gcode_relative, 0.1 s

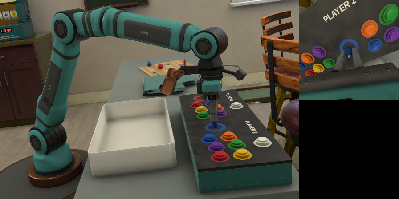R 690 -586 851, 0 0 -100, -41 -91 0, 20. Base. Camera 393 -1473 1238, 11 94 -32, 98 -16 -12

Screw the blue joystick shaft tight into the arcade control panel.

G91 G1 X0.0 Y0.0 Z0.0 A0.1 B0.0 C12.0 S20.1
